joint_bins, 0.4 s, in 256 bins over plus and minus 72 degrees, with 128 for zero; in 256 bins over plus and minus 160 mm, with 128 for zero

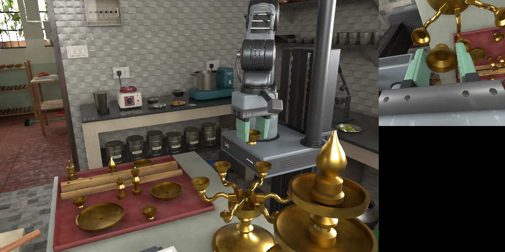R joints -53 19 94 -2 67 -37, 339 365 285, 3 -2 -100, 100 2 3, 42. Torso joints 569. Base. Camera 727 946 528, -34 -89 -31, -93 37 -3

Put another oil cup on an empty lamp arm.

111 145 115 126 125 142 88 128 128 128 128
